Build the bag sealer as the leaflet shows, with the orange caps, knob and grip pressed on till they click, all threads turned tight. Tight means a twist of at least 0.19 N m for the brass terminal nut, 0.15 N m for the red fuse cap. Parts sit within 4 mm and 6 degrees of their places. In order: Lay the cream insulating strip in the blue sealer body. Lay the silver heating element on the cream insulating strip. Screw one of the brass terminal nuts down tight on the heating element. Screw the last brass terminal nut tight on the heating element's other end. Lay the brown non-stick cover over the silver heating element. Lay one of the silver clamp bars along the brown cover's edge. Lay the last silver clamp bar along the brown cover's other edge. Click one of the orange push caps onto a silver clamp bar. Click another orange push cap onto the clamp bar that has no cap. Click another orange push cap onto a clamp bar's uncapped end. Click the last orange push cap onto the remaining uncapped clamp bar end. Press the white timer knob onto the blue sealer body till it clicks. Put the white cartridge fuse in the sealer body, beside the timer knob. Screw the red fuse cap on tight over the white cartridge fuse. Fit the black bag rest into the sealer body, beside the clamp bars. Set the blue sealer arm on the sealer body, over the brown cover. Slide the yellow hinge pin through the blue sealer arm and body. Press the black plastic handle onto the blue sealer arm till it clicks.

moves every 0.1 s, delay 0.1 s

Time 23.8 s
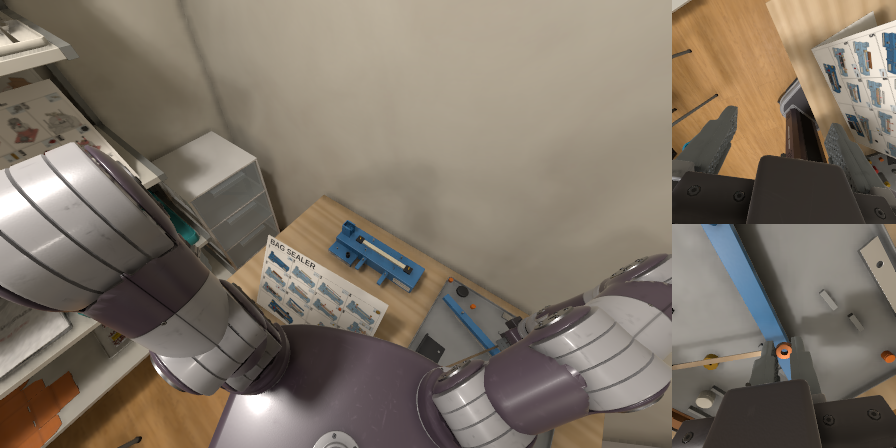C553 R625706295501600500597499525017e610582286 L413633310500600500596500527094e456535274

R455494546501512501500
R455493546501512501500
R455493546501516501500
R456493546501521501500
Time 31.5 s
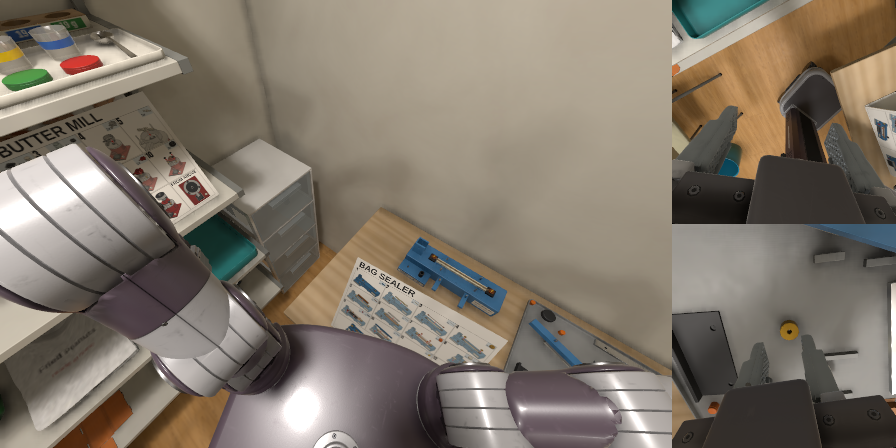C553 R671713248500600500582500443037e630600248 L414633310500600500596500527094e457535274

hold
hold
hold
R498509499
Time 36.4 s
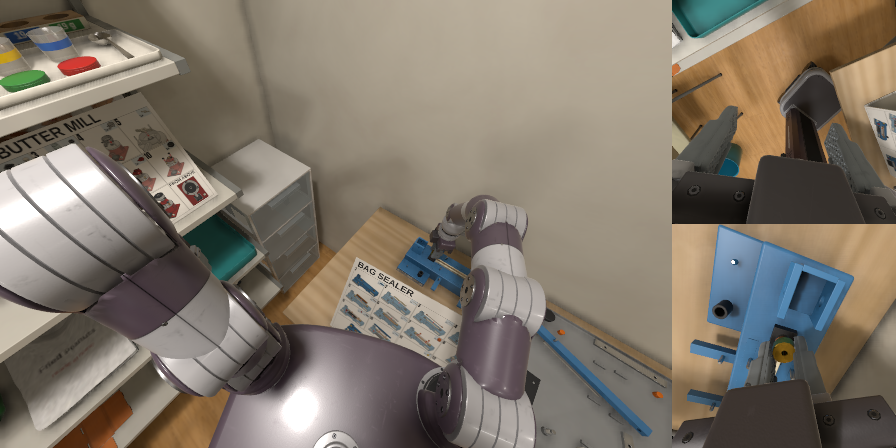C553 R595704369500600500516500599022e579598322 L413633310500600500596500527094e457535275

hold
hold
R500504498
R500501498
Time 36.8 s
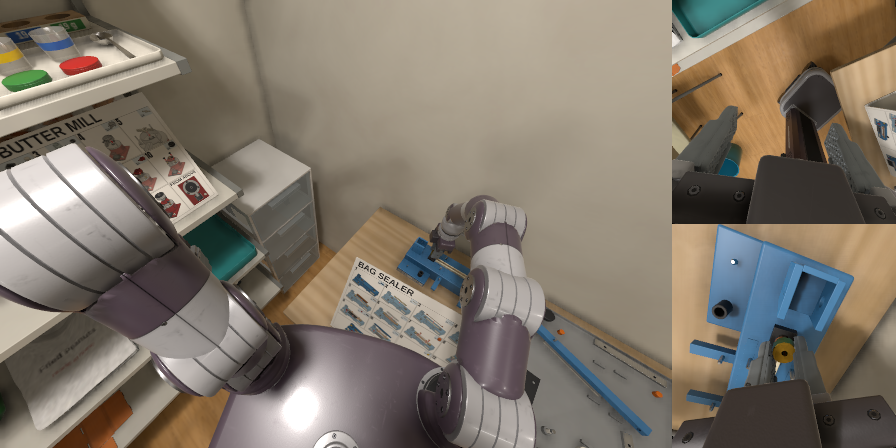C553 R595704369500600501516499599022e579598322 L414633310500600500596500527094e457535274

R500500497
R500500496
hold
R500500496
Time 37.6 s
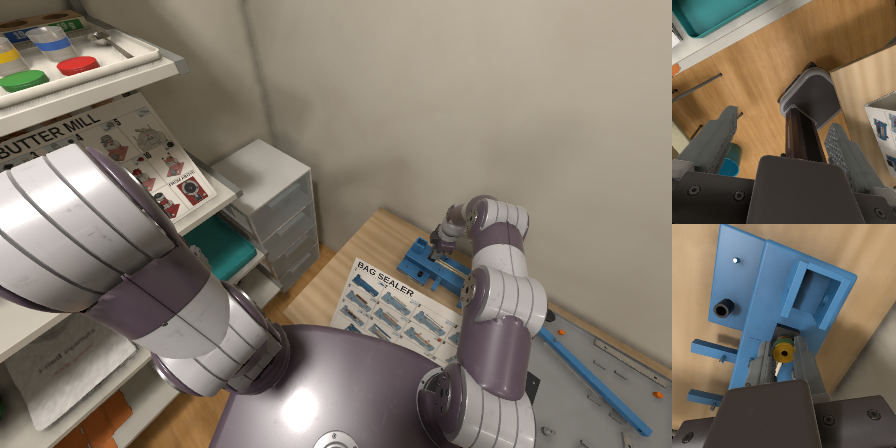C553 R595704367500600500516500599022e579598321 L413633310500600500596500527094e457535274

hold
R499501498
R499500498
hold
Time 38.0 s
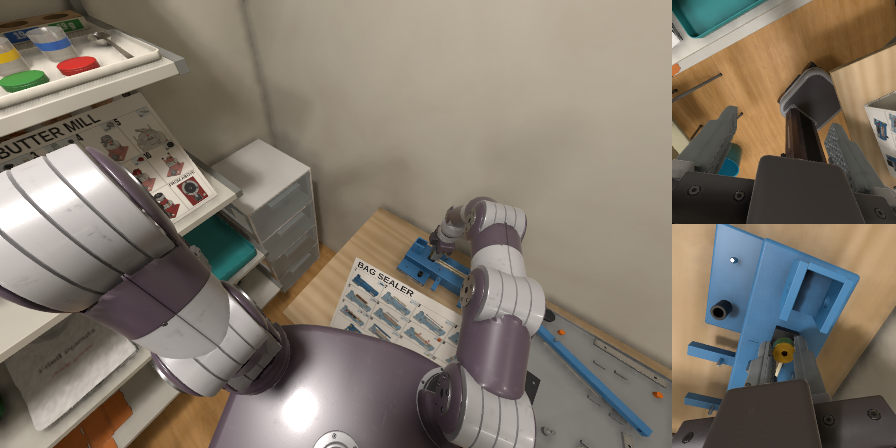C553 R595706367500600501516499599022e579599321 L413633310500600500596500527094e456535274

R499500498500504500500
R499500499500524500500
R499500500499545500500
R499500500500555500500
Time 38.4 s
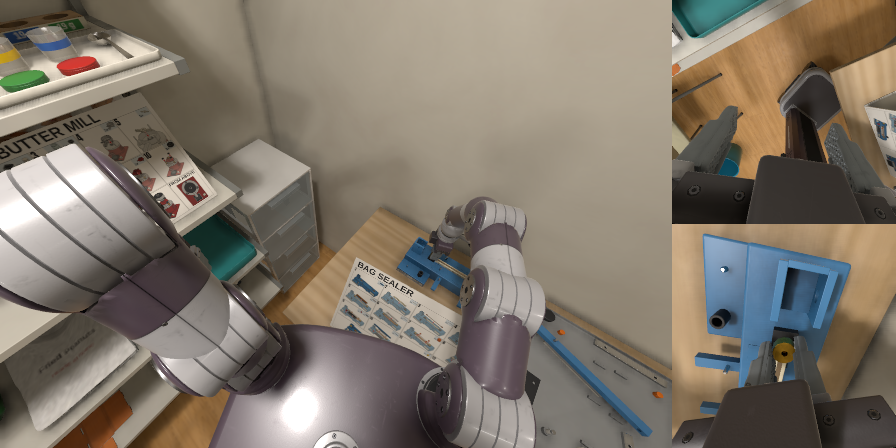C553 R595706367500600500549500587022e579599322 L413633310500600500596500527094e457535274

R499500500500557500500
R499500501500558501500
R499500501500558500500
R500500501500557500500
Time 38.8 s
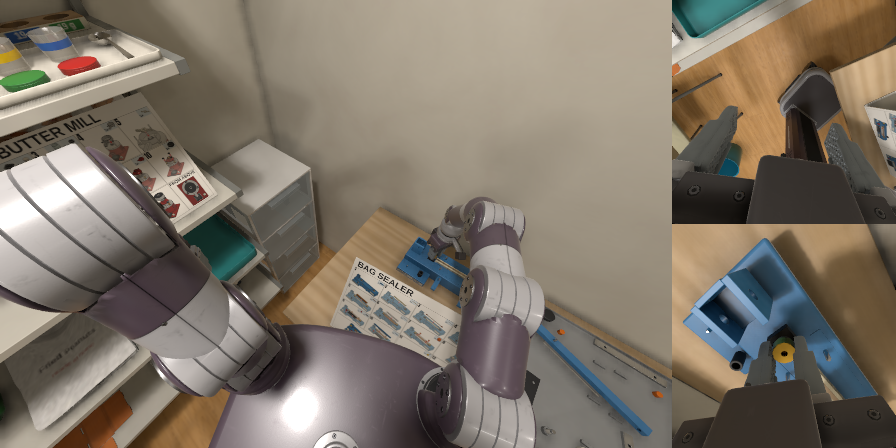C553 R595706368501600500598499519022e579599322 L413633310500600500596500527094e457535274

R500500501501557500500
R500500501501558500500
R500500501501557500500
R500500501501558500500
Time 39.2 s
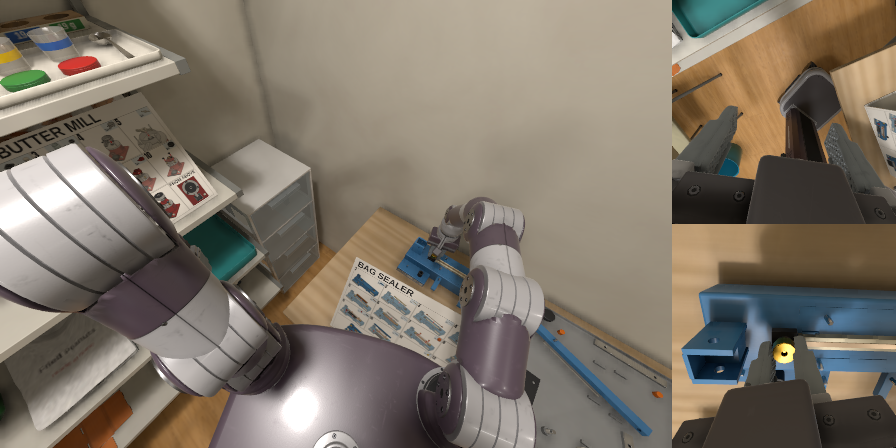C553 R595706367500600499579499439022e579599322 L413633310500600500596500527094e457535274

R500500501501558500500
R500500501501558500500
R500500501501557500500
R500500500500557500500
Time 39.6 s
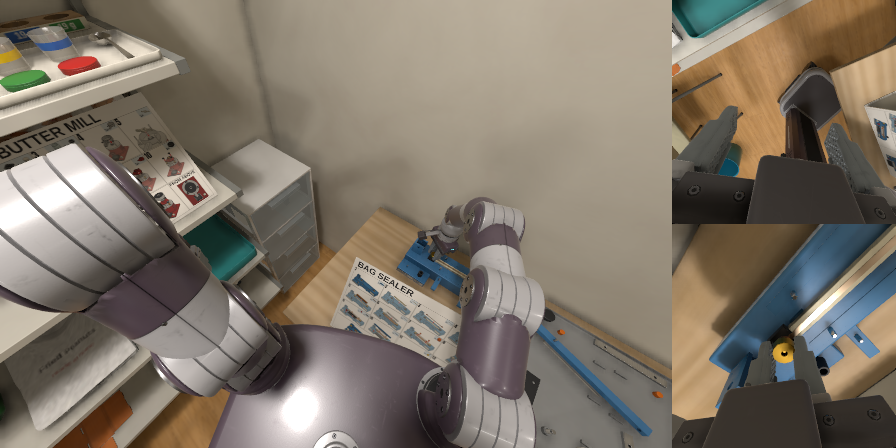C553 R595706368500600500503500400022e579599322 L413633310500600500596500527094e457535274

R500500500500557500500
R500500500500558499500
R500500500500558499500
R500500500500558500500
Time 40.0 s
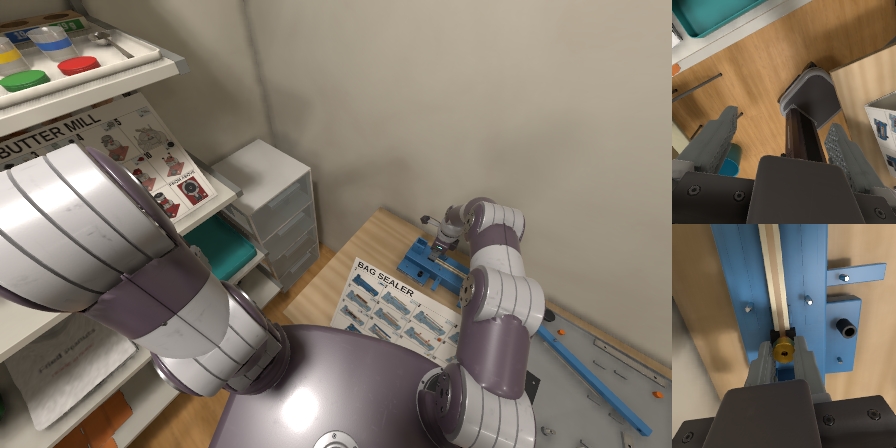C553 R595706368500600500426500432022e579600322 L413633310500600500596500527094e457535274

R500500500500556500500
R500500500500547500500
R500500500500536500500
R500500500500521500500
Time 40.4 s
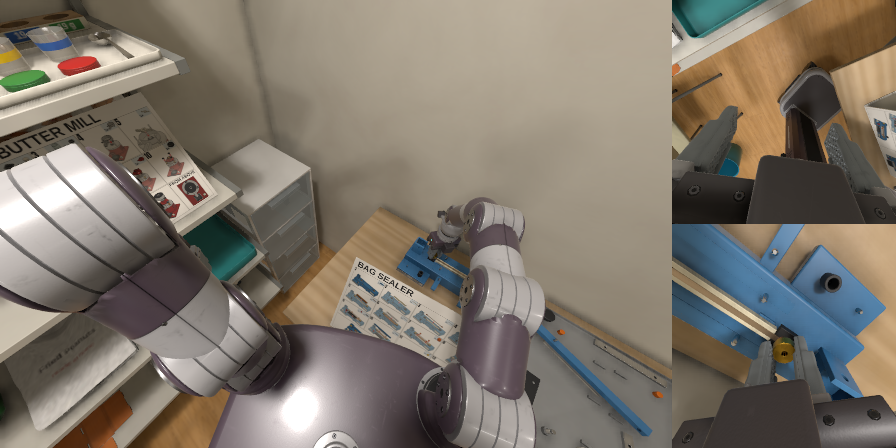C553 R595706368500600500400500497022e579600322 L413633310500600500596500527094e457535274

R500500500500507500510
hold
hold
hold
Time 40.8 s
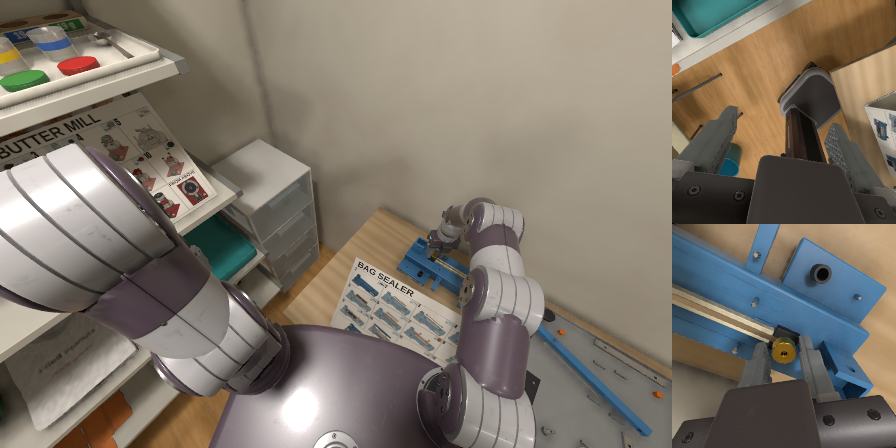C553 R595706368500600500400500503032e579600321 L413633310500600500596500527094e456535274

R500498498501496500500
R500498498501476500500
R500499499500454500500
R500499500500444500500
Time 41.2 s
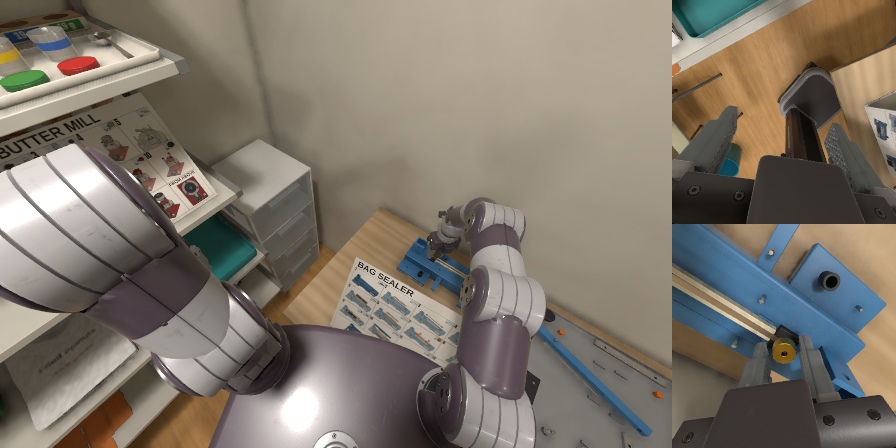C553 R595706368500600500405500468032e579600322 L413633310500600500596500527094e457535274

R500499500500442500500
R500499499500442500500
R500499499500442500500
R500499499500442500500
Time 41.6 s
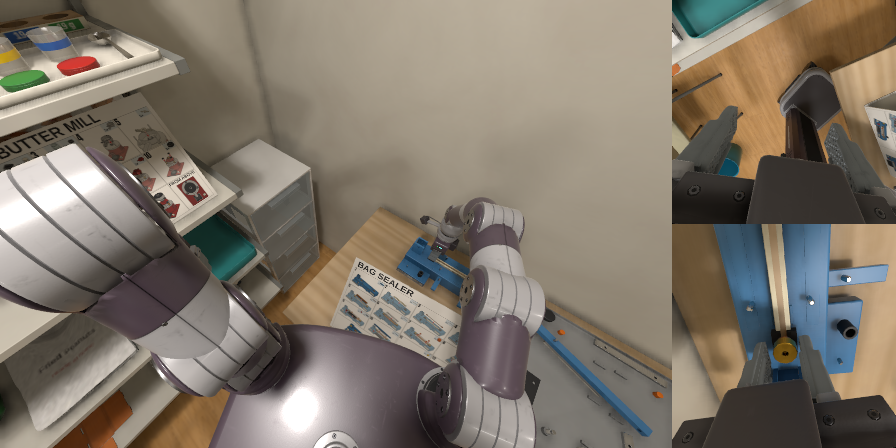C553 R595706368500600500463500407032e579600321 L413633310500600500596500527094e457535274

R500499499500442500500
R500499499500443501500
R500499499500443501500
R500500499500443500500
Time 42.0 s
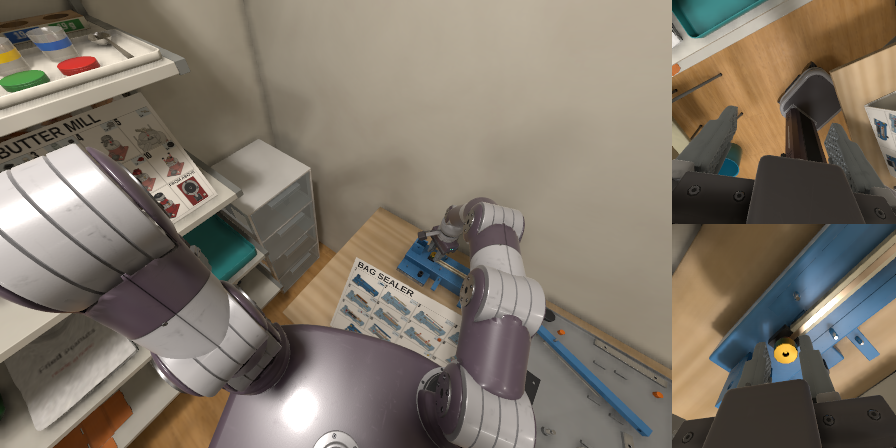C553 R595706368500600500548500412032e579600321 L413633310500600500596500527094e457535274

R500500499500442500500
R500499499500442500500
R500499499500443500500
R500499499500443500500
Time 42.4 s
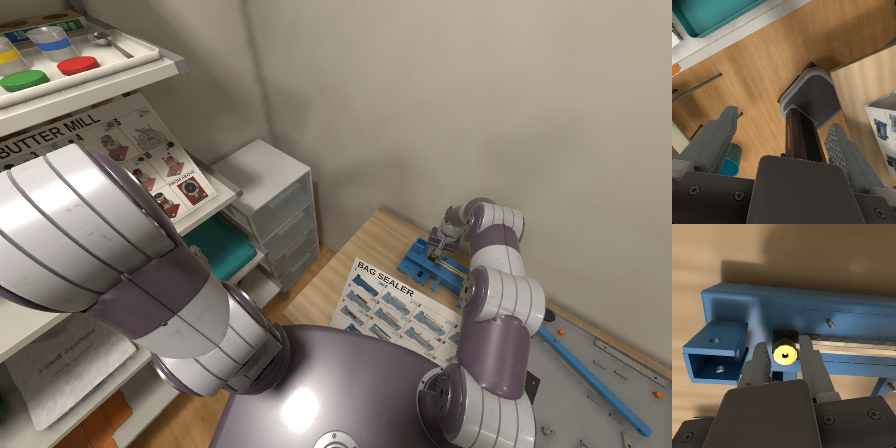C553 R595706368500600500598500481032e579600321 L413633310500600500596500527094e457535274

R500499499500444500500
R500499499500442500500
R500499499500443500500
R500499499500442500500
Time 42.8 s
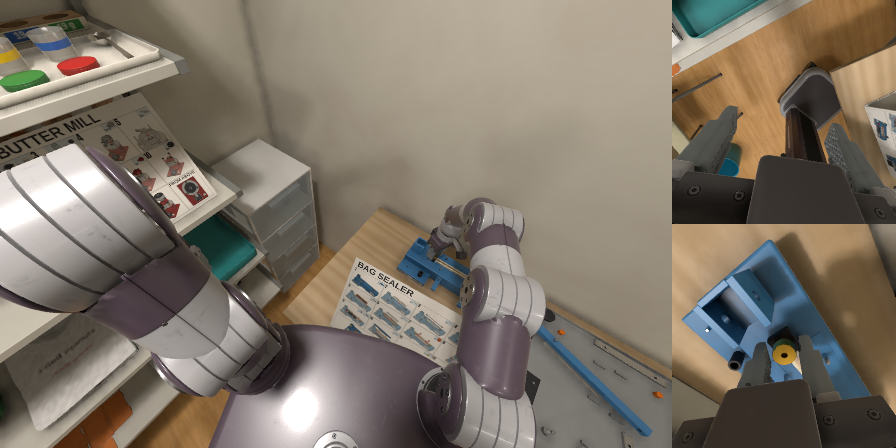C553 R595706368500600500578500562032e578600321 L413633310500600500596500527094e457535274

R500499499500443500500
R500499499500442500500
R500499499500442500500
R500499499500443501500e501498503 Le500501500
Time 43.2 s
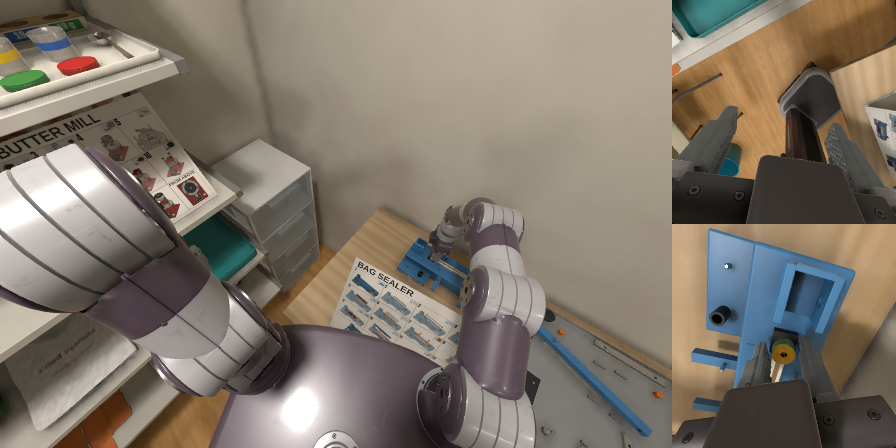C553 R595706368500600500502500600032e578600321 L413633310500600500596500527094e457535274

R500500499500445501500
R500500499501452500500
R500499500501463500500
R500498499500479500500
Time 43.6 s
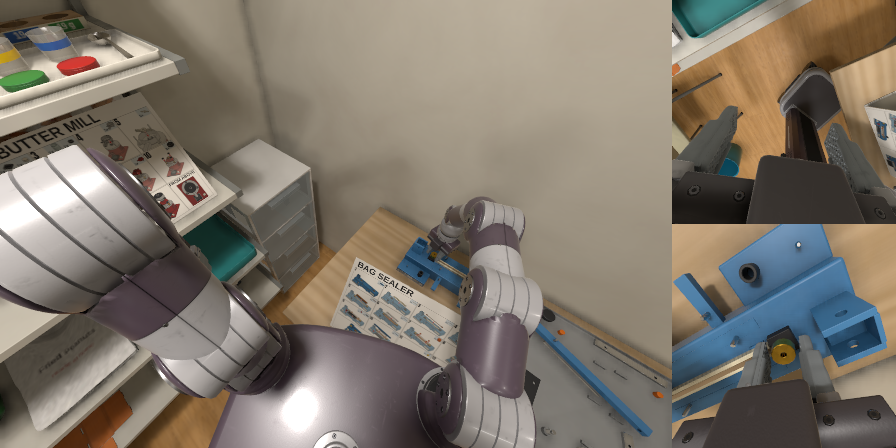C553 R594706368500600500436500577032e579599322 L413633310500600500596500527094e457535274

hold
hold
hold
R500499499500500500468
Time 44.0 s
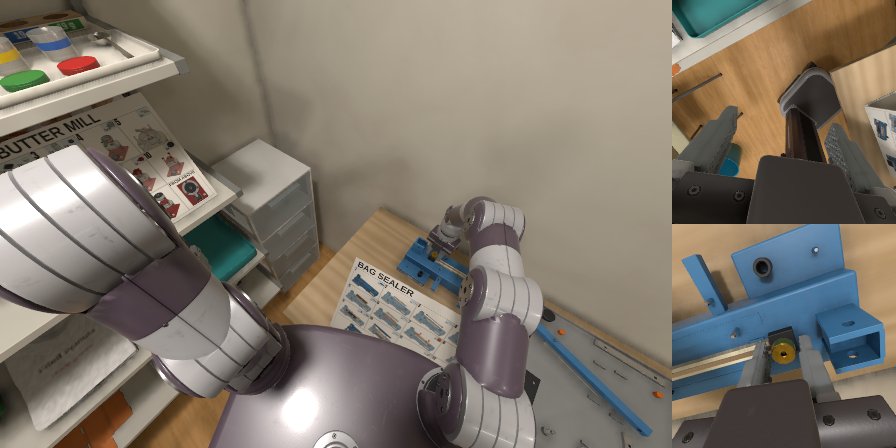C553 R595706368500600500431500573032e579599322 L413633310500600500596500527094e457535274

hold
hold
hold
R500499500501513500500
R500499500501537500500
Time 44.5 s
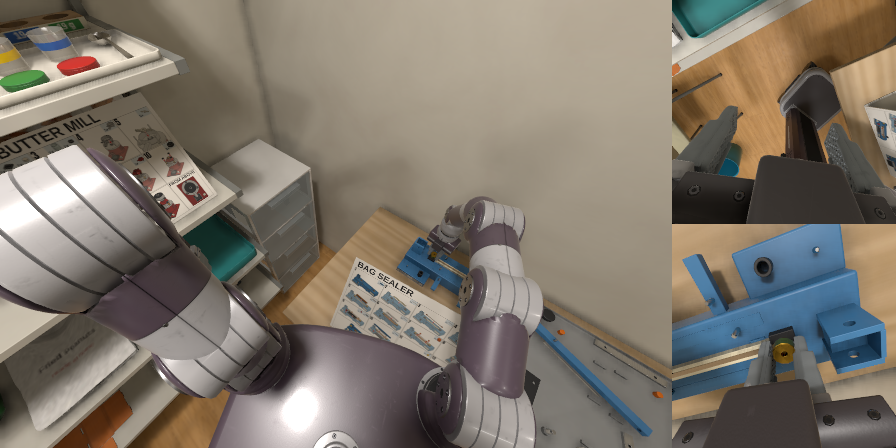C553 R595706367500600500433500574022e579599322 L413633310500600500596500527094e457535274

R500499500500552500500
R499499500500557500500
R499499500500558500500
R499499500500558500500
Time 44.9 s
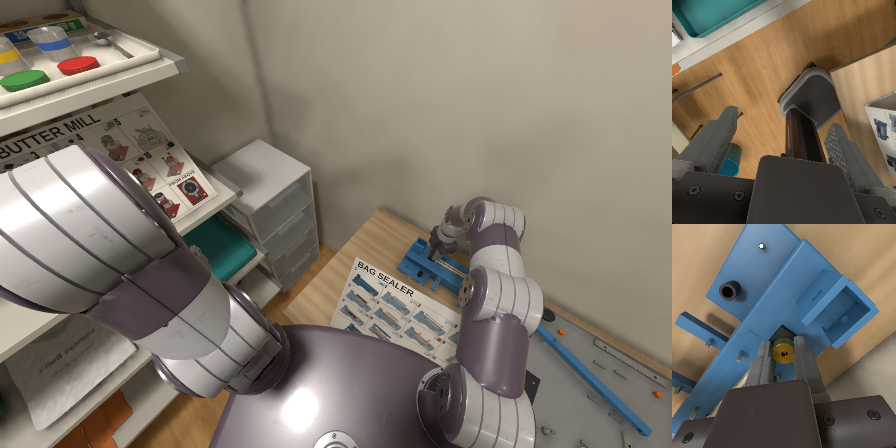C553 R595706368500600500503500600022e579599322 L413633310500600500596500527094e456535274

R499499500500558500500
R499499500500558500500
R500499500500558500500
R500499500500557500500
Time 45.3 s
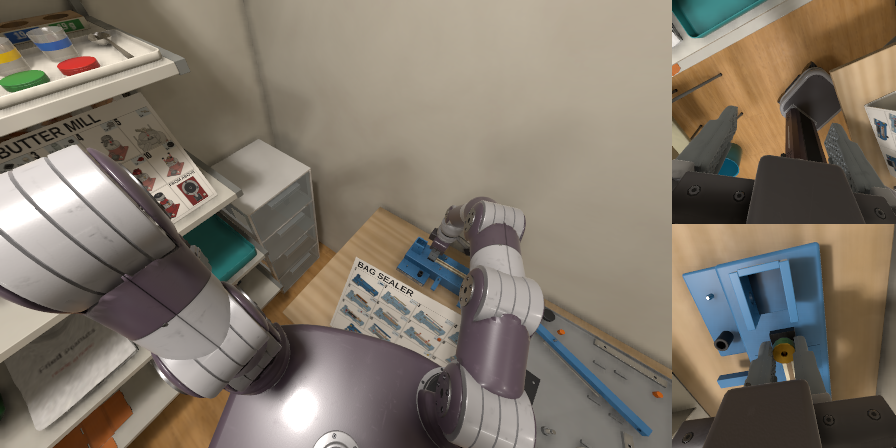C553 R595706367500600500579500561022e579599322 L413633310500600500596500527094e456535274

R500499501500557500500
R500499501500557500500
R500499501500558500500
R500499501500559500500
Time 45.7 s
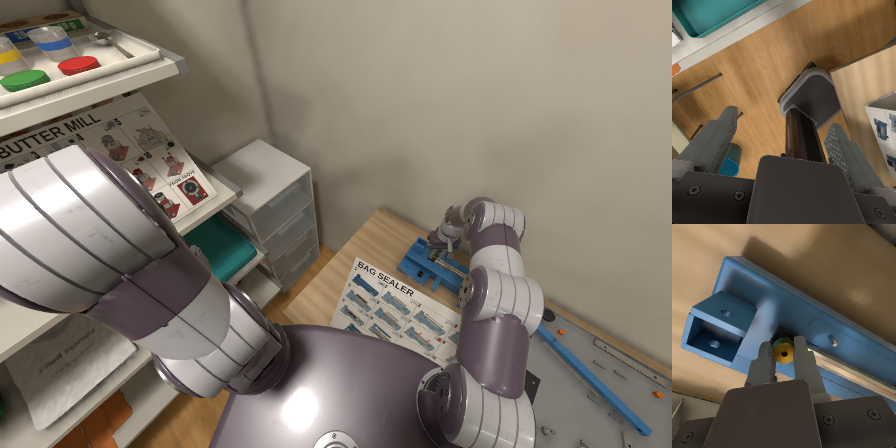C553 R595706368500600500598500480022e579599322 L413633310500600500596500527094e457535274

R500499501500558500500
R500499501501557499500
R500499500501557499500
R500499500500559500500
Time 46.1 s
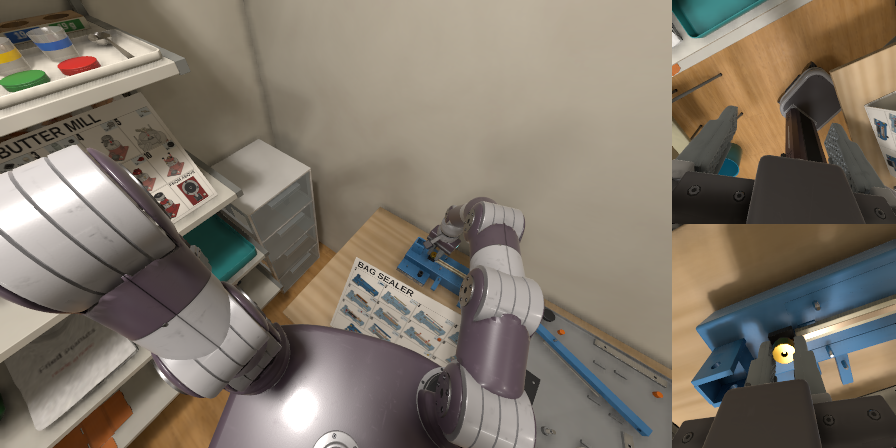C553 R595706368500600500547500412022e579599322 L413633310500600500596500527094e457535274

R500499500500558500500
R500499500500557500500
R500499500500557499500
R500499500500557499500
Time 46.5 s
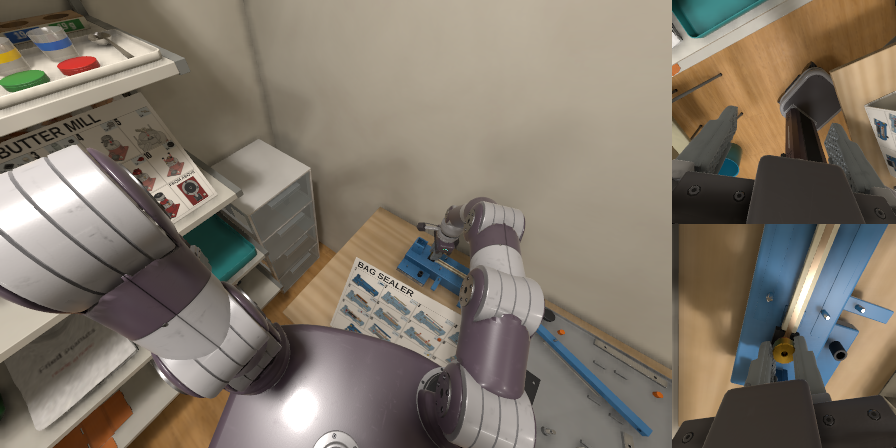C553 R595706368500600500462500408022e579600322 L413633310500600500596500527094e457535274

R500499500500557500500
R500499500500558500500
R500499500500553500500
R500499500500543500500
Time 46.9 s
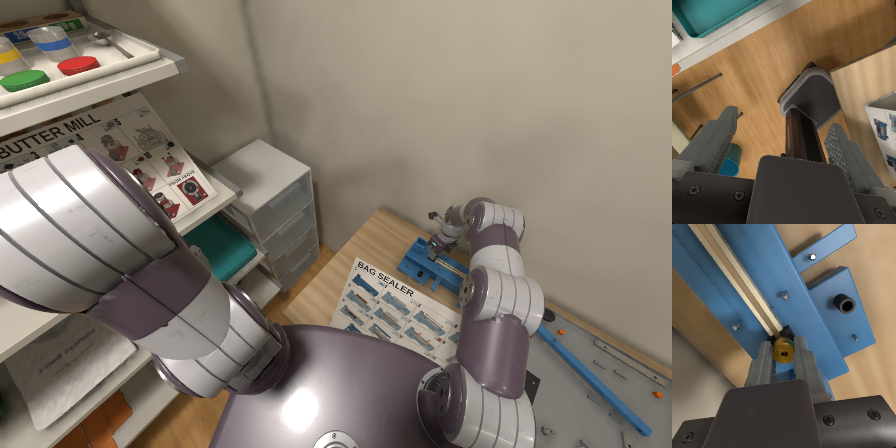C553 R595706368500600500405500469022e579600322 L413633310500600500596500527094e457535274

R500499500500529500500
R500499500500513500500
R500499500500503500510
hold
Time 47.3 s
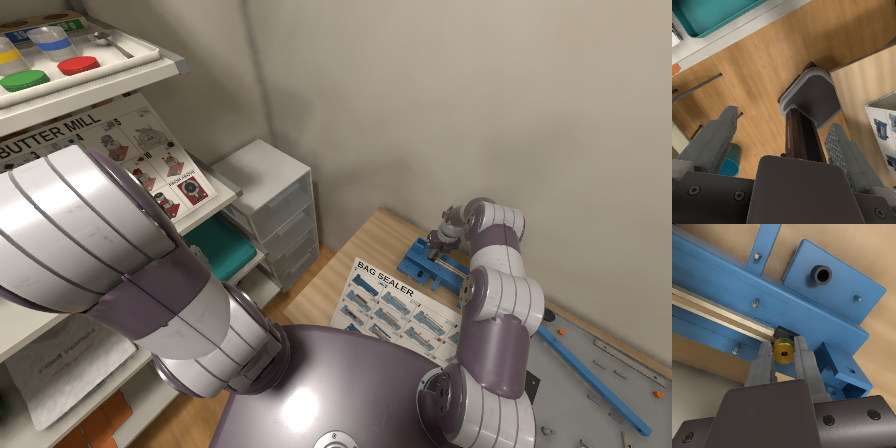C553 R595706368500600500400500504023e579600322 L413633310500600500596500527094e457535274

hold
hold
R500499498500486500500
R500499499500463500500
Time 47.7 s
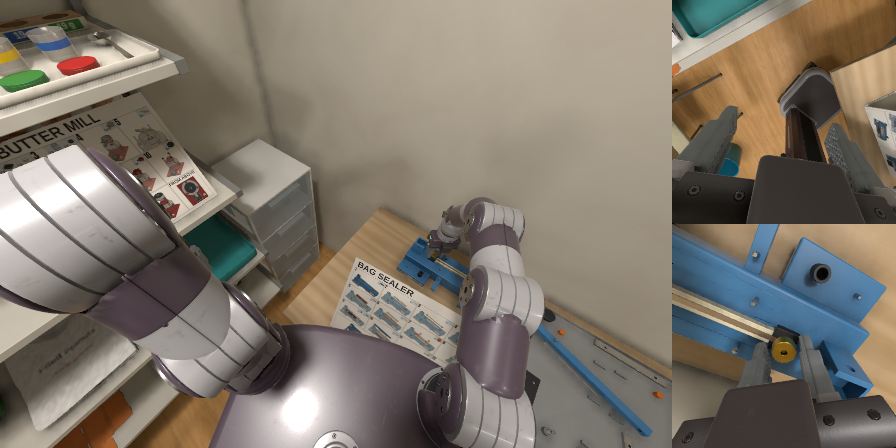C553 R595706368500600500400500501032e579600322 L413633310500600500596500527094e457535274

R500499499501448500500
R500500499501444500500
R500500499500443500500
R500499499500443500500
